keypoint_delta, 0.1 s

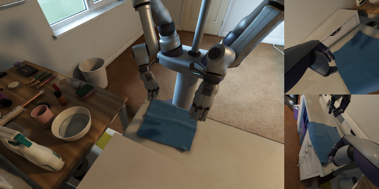R 34 575 525, 2 100 -5, 35 -6 -93, 0, tips 16 46 136, 23 57 138, 6 56 137, -12 57 134. L 205 506 358, 0 100 -1, 46 1 89, 24, tips 16 -31 137, 24 -72 138, 6 -72 138, -14 -72 133. Camera 1358, -3 73 69, 100 5 0

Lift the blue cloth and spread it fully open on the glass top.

R501501504500500496499500495t500499500i500502500m500503501r500504500 L500500500498500496502500504t500500500i500500500m500499500r500500500
